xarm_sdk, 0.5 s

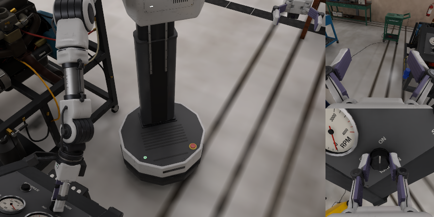R 770 -502 1066, 44 -44 -79, -90 -17 -40, 33. L 609 221 1401, 86 -50 -7, -50 -86 2, 96. Camera 1228 -322 1895, -64 17 -75, 26 96 -1
right.set_servo_cartesian([770.2, -501.9, 1066.2, -152.9, -28.2, -92.6])
right.set_gripper_position(296)
left.set_servo_cartesian([608.9, 220.7, 1400.7, 167.2, -85.8, -17.5])
left.set_gripper_position(850)

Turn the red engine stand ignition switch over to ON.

right.set_servo_cartesian([770.6, -501.9, 1066.1, -151.7, -26.9, -95.4])
right.set_gripper_position(457)
left.set_servo_cartesian([608.9, 220.6, 1400.7, 167.4, -85.8, -17.6])
